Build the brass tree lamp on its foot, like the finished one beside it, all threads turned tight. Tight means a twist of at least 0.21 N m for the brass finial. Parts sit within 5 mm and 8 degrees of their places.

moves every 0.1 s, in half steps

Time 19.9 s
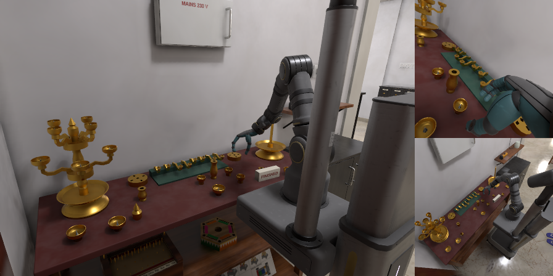C518 R537599508479592468415500553047t513509605i520569605m506569605e572506453

R370496424498464501500
R370496424498466501500
R370498424498468501500
R370500424498468501500
R370502424498470501500
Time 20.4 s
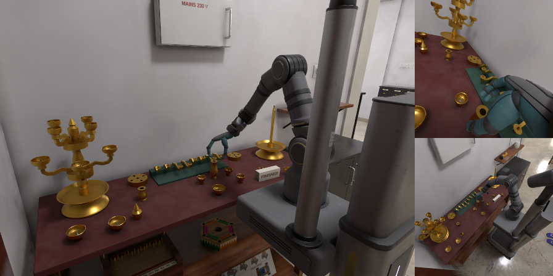C518 R510599491488592462405500531047t513509605i520569605m506569605e566506449

R369502427498470501500e448514497
R369504427498472501500
R369506427498474501500
R369508427499478503500
R371510426499484503500
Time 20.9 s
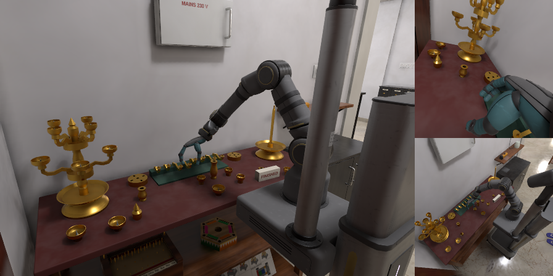C518 R482600476496591460401501512047t513509605i520569605m506569605e554510449

R371512428
R371516428
R370518431
R372522430501500502500
R378526435
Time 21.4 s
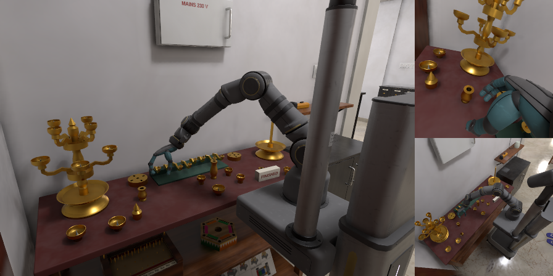C518 R454604461497591459400501509047t513509605i520569605m506569605e541519448

R388530439
R415530456
R443528471
R473518488
hold
